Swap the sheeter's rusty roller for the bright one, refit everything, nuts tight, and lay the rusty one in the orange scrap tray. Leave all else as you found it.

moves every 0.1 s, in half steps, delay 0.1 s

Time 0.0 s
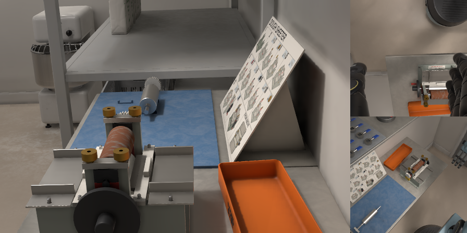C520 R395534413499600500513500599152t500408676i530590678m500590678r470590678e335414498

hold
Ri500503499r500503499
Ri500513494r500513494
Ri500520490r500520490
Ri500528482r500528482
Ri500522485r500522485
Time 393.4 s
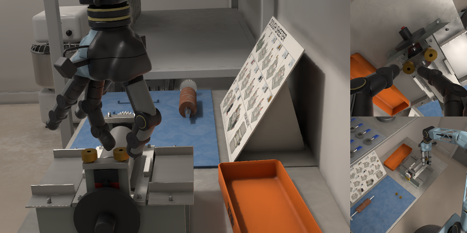C520 R474575430500600500420500560031t500471676i530625657m500526678r470625657e379450466

Rt500504500
Rm500496500
Rt500504500m500496500
Rt500504500m500496500
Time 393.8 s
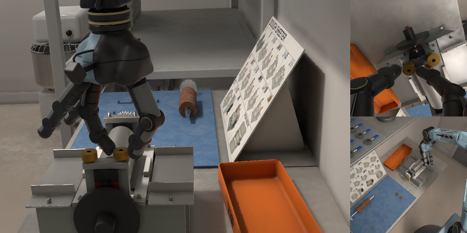C520 R475576430500600500413500550024t500475675i530625657m500523678r470625657e378452464

Rt500504500m500496500
Rt500504500m500501500
Rt500501500m500497499
Rt500511496i500497503m500481493r500497502
Rt500520491i500493506m500465484r500494505
Rt500526487i500493506m500459477r500493506
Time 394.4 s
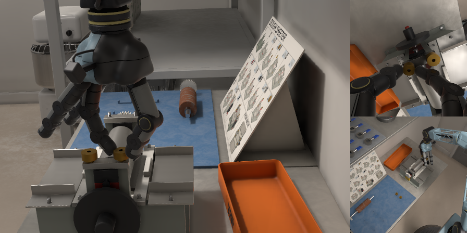C520 R475576430500600500413500550019t500478676i530624657m500520678r470624658e378452464

Ri500492506m500461478r500492506
R501500502500528500500t500526488i500492506m500460478r500492506
R500502500502568499500t500524489i500492506r500492506
R504510499502592499500t500515493i500492505m500469483r500492505
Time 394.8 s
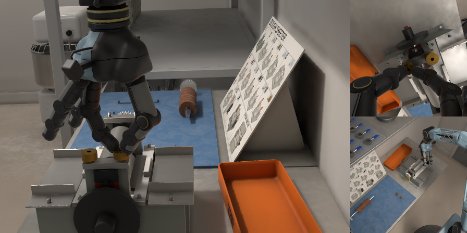C520 R474575431500600500417500556001t500488671i530615665m500512675r470615665e379451465

R503510497501598502500t500516493i500492505m500468483r500492505
R503510497501600502500t500517492i500493504m500467481r500492505
R503510497500600500500i500492505r500492505
R502510499500600500500i500493504r500492504
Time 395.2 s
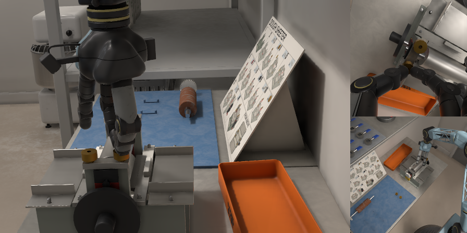C520 R474575431500600500472500596001t500488672i530606671m500513675r470606671e383447471

R502510499500600500500
R502510499501600502500
R500510500503600500500i500498501r500496502
R499512498502600499500
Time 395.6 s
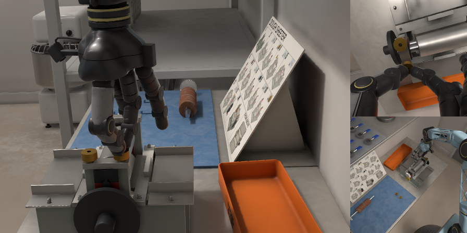C520 R475575431500600500543500590001t500488672i530599675m500513675r470598675e389445479

R500512500500598500500
R498512501501598502500
R498512501503600500500
R498512501502600499500
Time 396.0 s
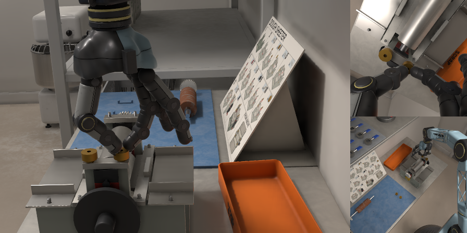C520 R475575430500600500592500540002t500488672i530598675m500513675r470595677e394444485

R498512501500600500500
R498512504501600502500
R498512504503600500500
R498512504503598500500
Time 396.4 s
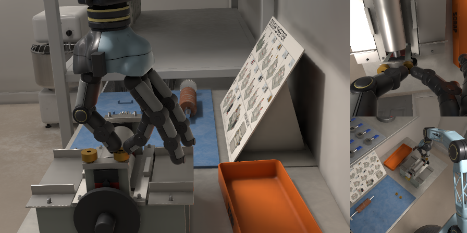C520 R475575430500600500595500469002t500488672i530598675m500513675r470595677e399444492

R499512506501598502500
R499512506501600502500
R499512506501600502500
R501514504501600502500
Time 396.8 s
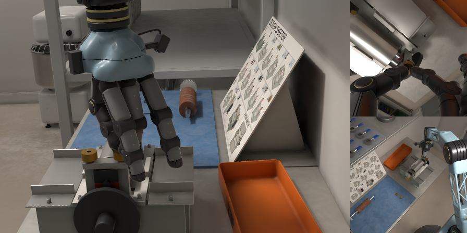C520 R474575430500600500551500414002t500488672i530598675m500513675r470595677e404444498

R502514506501598502500
R502514506501598502500
R502514506501600502500
R504514505501600502500
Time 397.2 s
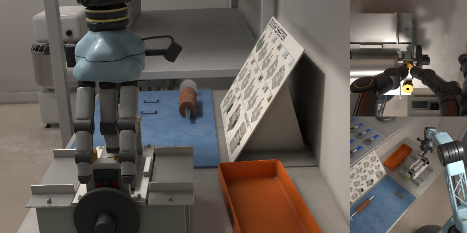C520 R474575430500600500481500402002t500487672i530598675m500513675r470595677e409446505

R504514505503600500500
R504514505502598499500
R504514505500598500500
R505514503501596502500
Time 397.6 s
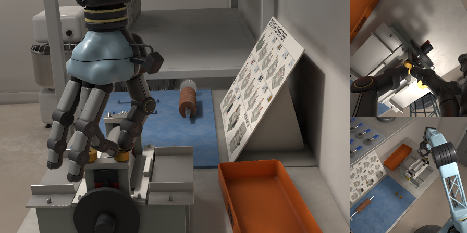C520 R474574430500600500421501439002t500487672i530598675m500513675r470595677e414449511

R505516503501596502500
R507516502501596502500
R506516501501590502500
R506516501501560502500
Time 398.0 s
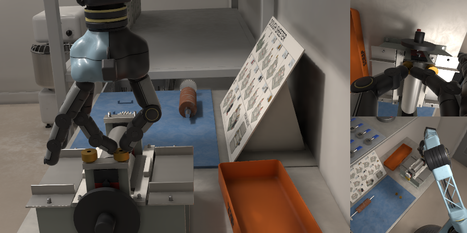C520 R474574430500600500400500505002t500487672i530598675m500513675r470595677e420453518

R506516501500524500500
hold
hold
R506516501501538502500
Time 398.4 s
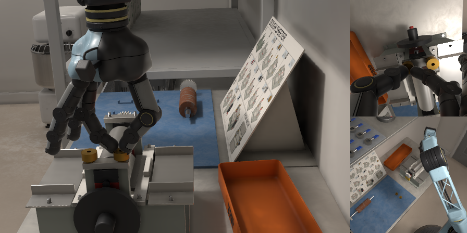C520 R474574430500600500405500531002t500488672i530598675m500513675r470595677e422455520

R504516499503576500500
R504516499500568500500e526528520
R504516499500532500500
hold
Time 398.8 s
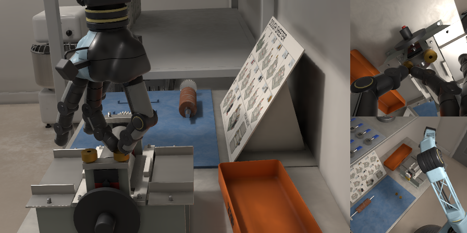C520 R474574430500600500422500563002t500488672i530598675m500513675r470595677e425457523

hold
R504516499500518500500
R504516499500536500500
R504516499501542502500
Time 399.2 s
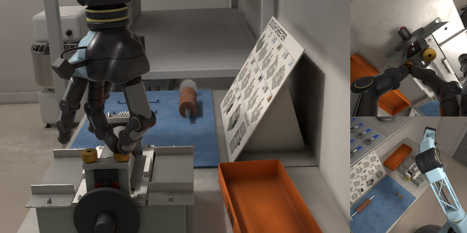C520 R474574430500600500427500569002t500488672i530598675m500513675r470595677e426458524

R504516499501542502500
R502518499501542502500e533542525
R502518499502530499500e535546528
R502518499500514500500
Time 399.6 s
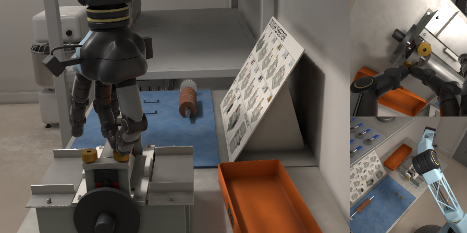C520 R474574430500600500450500587002t500488672i530598675m500513675r470595677e429462528

hold
hold
Rt500515492i500500499m500468482r500502499
Rt500505497i500509494m500482491r500512494
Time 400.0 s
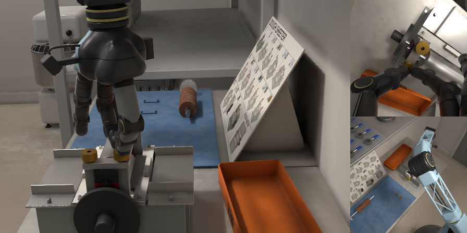C520 R474574430500600499455501589002t500488672i530598675m500513675r470595677e431465530

Rt500491502i500521487m500503500r500517491
Rt500484504i500521487m500513503r500526482
Rt500482505i500516489m500516504r500520485
Rt500479506i500508493m500517504r500513490
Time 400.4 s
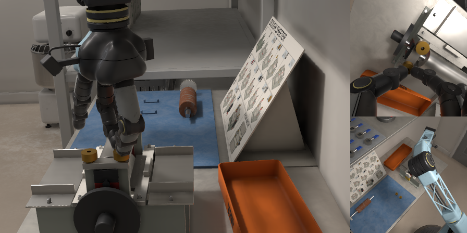C520 R474574430500600500455500589004t500487671i530616665m500514674r470611668e431465530

Rt500477507m500509502r500506495
Rt500474507i500504496m500501500r500502498
Rt500474507i500505496
Rt500494501m500497499r500503497
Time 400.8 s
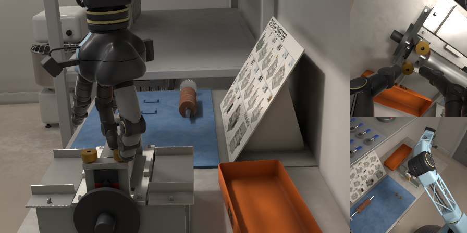C520 R474576430500600500456500590035t500470676i530620661m500529679r470623659e432466530

Rt500506499
R500498500t500510498i500501499m500499500r500505496
Rr500505496
R500496500
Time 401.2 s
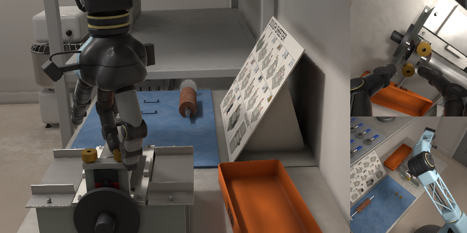C520 R474576430500600500456500590037t500466677i530625657m500527678r470622660e432466530

R500486500r500501499
R500478500500494500500
R498478501500480500500t500501500
R496482501500462500500e489484496
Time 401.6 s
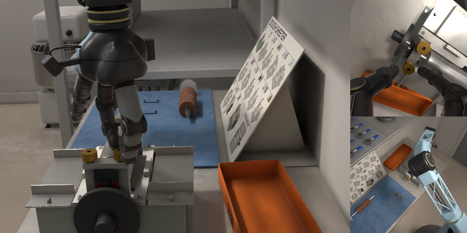C520 R474574430500600500454500589033t500470676i530625657m500527678r470624658e431465530

R494486499500442500500e484478493
R490490500500428500500r500502498e479472486
R486492501500418500500e473466483
R482494499499412498500e469462481
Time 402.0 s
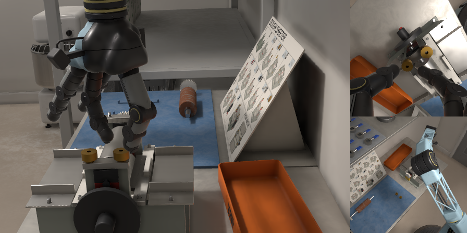C520 R473571430500600500424500565032t500471676i530625657m500527678r470623658e428460528

R480496501499408498500e468464479
R480496501500410500500
R483496501500410500500
R482498499499410498500
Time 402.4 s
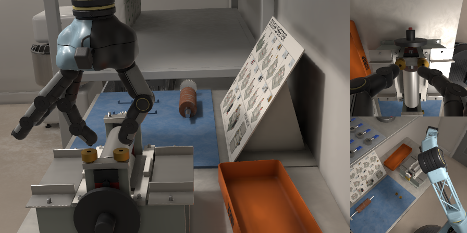C520 R469570430500600500400500504032t500471676i530625657m500527678r470623659e421453524

R480500501499410498500
R480498501500410500500
R481500502500412500500
R483500501500418500500
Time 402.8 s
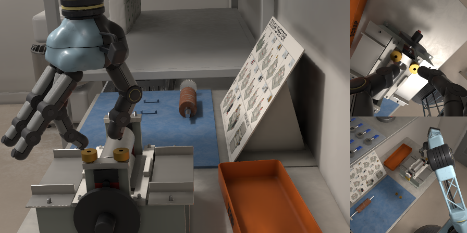C520 R465570430500600500419500442032t500471676i530625657m500527678r470623659e414446518

R484500500499430498500
R487500500499440498500
R491504502500454500500
R496504501500468500500
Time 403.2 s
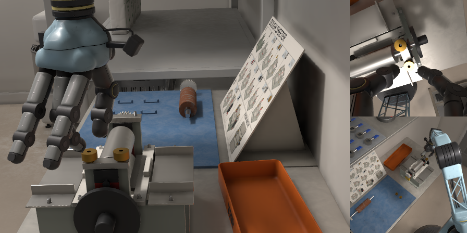C520 R462570430500600500461500408032t500471676i530625657m500527678r470623659e408441513

R500504500500484500500
hold
R499500498500500500500
hold
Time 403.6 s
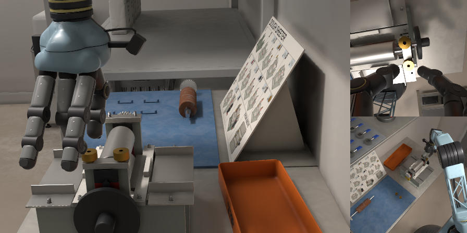C520 R461571430500600500475500403032t500471676i530625657m500527678r470623659e406441512

hold
R498506501
R498514501
R500522500
R500524500
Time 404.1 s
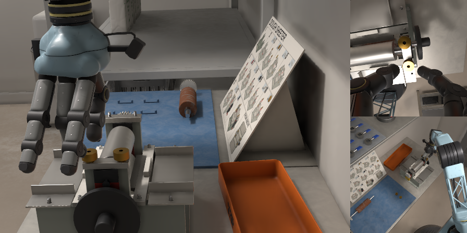C520 R461573430500600500475500403032t500471676i530625657m500527678r470623659e407441512

R500520500
R500512500t500501500m500498500r500502498
Rt500505500m500495500
Rm500495500
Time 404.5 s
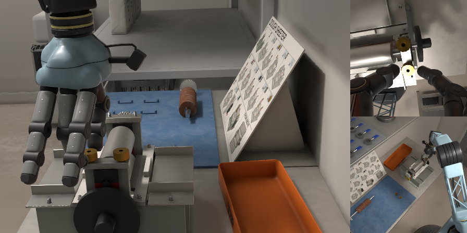C520 R461576430500600500475500403031t500471676i530625657m500526678r470623659e408443511

Rt500505500m500495500
Rt500505500m500495500
Rt500499500m500495500
Rt500504499m500494498
Rt500515495i500496503m500478491r500499500
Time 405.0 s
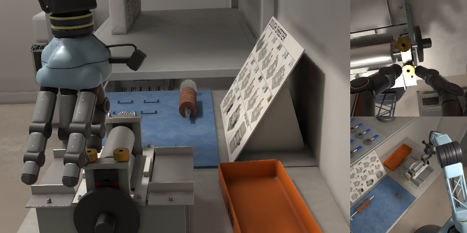C520 R461576430500600500475500403022t500475676i530625657m500521679r470622659e408443511

Rt500525489i500493506m500465482r500496503
Rt500529487i500493506m500460478r500493506
R500498500500504500500t500529486i500492506m500459477r500494505
R500498500500536500500t500528487i500492506r500495504
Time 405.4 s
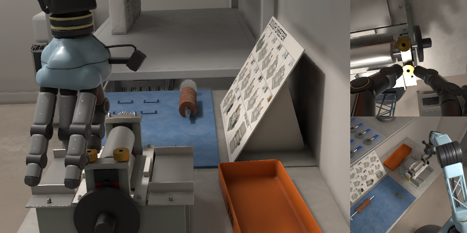C520 R461577430500600500475500403018t500478675i530618662m500519678r470614666e408443511

R502498499500572500500i500492506r500495503
R502498499500564500500i500492505
Ri500492505m500461478r500498501
R502500499500506500500i500492505r500495503
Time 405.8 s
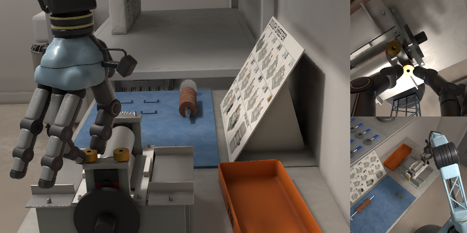C520 R461576431500600500441500419016t500478675i530608669m500518677r470608670e411444514

Ri500492505r500493504
R500500500500502500500
R500500500500524500500
R500500500500550500500i500499500r500496502
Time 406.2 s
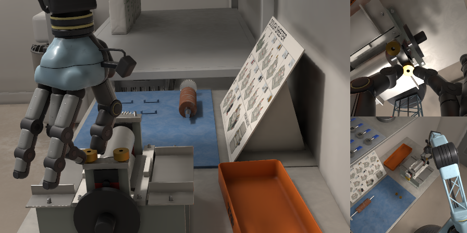C520 R461576431500600500439500421016t500478675i530600675m500518677r470602673e411445514

R502500499500546500500
hold
Ri500497501r500497501
hold
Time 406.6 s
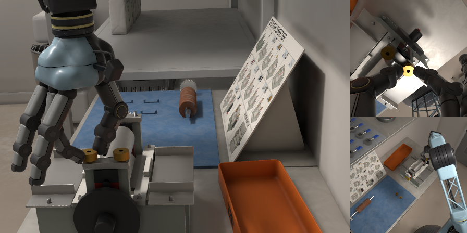C520 R461576430500600500422500437016t500479675i530599675m500518677r470599675e414446517

R500500500501504502500
R500500500501526502500i500497501r500497501e513510510
R500500500500550500500
R500500500500546500500
hold
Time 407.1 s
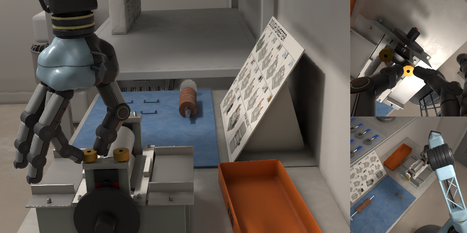C520 R461576430500600500413500451016t500478675i530595676m500518677r470595676e416447518

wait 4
R499502498
hold
hold
Rt500517494m500475489
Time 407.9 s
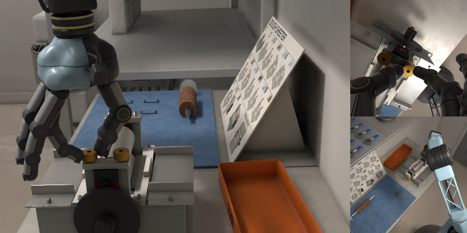C520 R461576430500600500409500459016t500478675i530594676m500518677r470595676e416448519

Rt500503499m500495499
Rt500499500m500500501
Rm500501500
Rt500500499
Rt500500499m500500499
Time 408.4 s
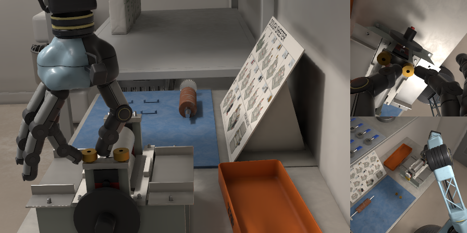C520 R461576430500600500409500460021t500476676i530594676m500520678r470595676e416448519

Rt500497499m500503499
Rt500497500
hold
hold
Ri500514493m500502500r500514493
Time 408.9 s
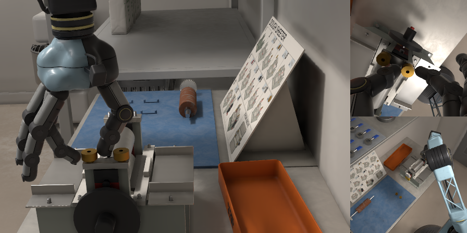C520 R461577430500600500408500460026t500473675i530594676m500523677r470595676e416448519

Rt500500501i500517491m500502501r500520489
Ri500517490r500522486
Ri500516489r500516489
Ri500514490r500512491
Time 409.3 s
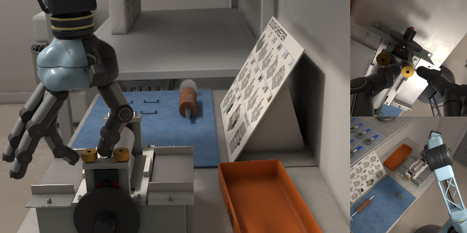C520 R461577430500600500408500460029t500473676i530611667m500525678r470614665e416448519

R500496500i500511492
R500486500i500506495r500504497
R500472503t500497500m500502500
R498456510500496500500i500501499m500503500
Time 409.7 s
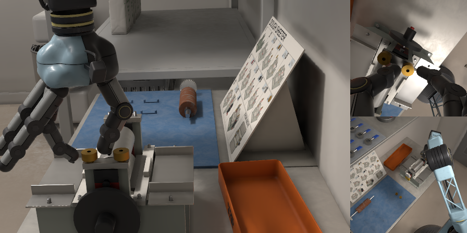C520 R461575430500600500408500460029t500473676i530623658m500525678r470624658e416448519

R498450527500490500500i500502498r500502498
R498458558500482500500i500503497r500502498
R499472588500478500500
R495486609500474500500
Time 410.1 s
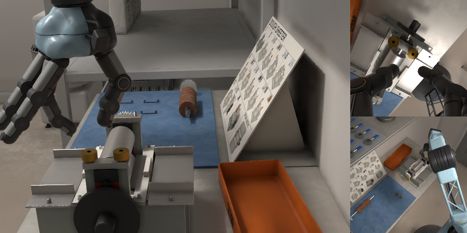C520 R461566439500600500412500452034t500470676i530622659m500528678r470623659e411441524

R495494619500472500500r500503497e463456568
R494498623501472502500
R495500625501472502500
R495500625501470502500
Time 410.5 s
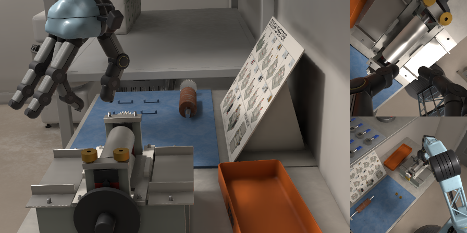C520 R459565464500600500424500435034t500470676i530622659m500528678r470623659e402431538

R495500622500470500500
R495500622500472500500
R494500623501472502500
R495498625501472502500
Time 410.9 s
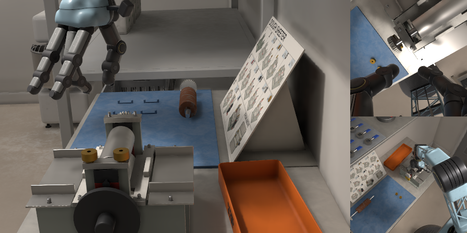C520 R458565489501600500439500421034t500470676i530622659m500528678r470623659e392424549

R496504623501472502500
R496516619501470502500
R496536611501470502500
R497562595500472500500
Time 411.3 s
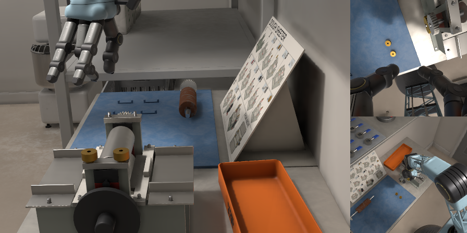C520 R457567515500600500458500409034t500470676i530622659m500528678r470623659e384419557

R499588578502472499500
R498606555502472499500
R498612532502472499500
R497608515502476499500
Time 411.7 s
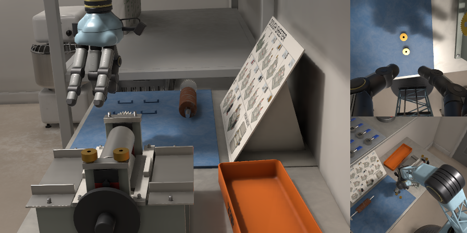C520 R456586530500600499478499403034t500470676i530622659m500528678r470622659e391424562

R499594506502480499500
R500578500502482499500
R500560497502486499500
R500542497499492498500
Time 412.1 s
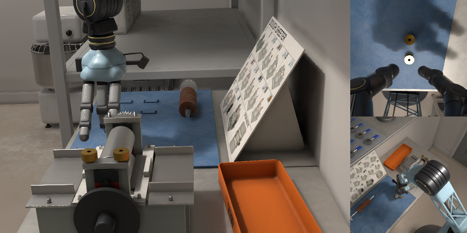C520 R456605531499600500493500400034t500470676i530622659m500528678r470622659e405434558

R500526497
R500512500
R499502498502500499500
hold
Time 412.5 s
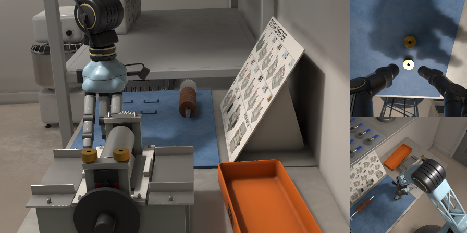C520 R456610531500600500495500400034t500470676i530622659m500528678r470622659e409437556

hold
R501508502
R500520500
R499530498
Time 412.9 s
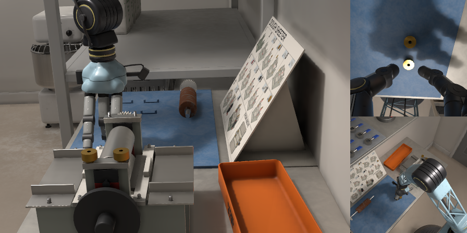C520 R456611531500600500495500400034t500470676i530622659m500528678r470622659e410438555

R499532498
R499526498
R500516500
hold
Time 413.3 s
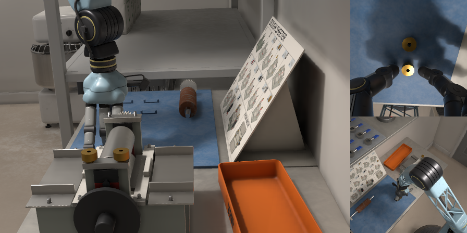C520 R456617531500600500496500400034t500470676i530622659m500528678r470622659e414441553

R500502500
Rt500502500i500503498m500498500r500502498
Rt500505500m500495500
hold
Rt500505500m500495500
